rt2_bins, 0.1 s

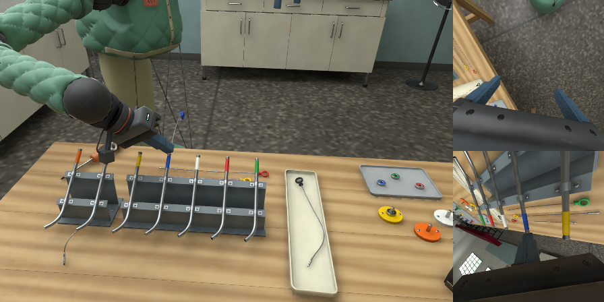R 845 -622 137, 30 65 -70, -80 -23 -56, 0. L 814 -66 384, 0 0 -100, 0 100 0, 110. Camera 1365 -1078 568, -51 67 -54, 79 62 2

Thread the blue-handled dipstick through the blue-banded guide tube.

0 128 128 128 128 128 128 255 128 128 128 128 128 128 0
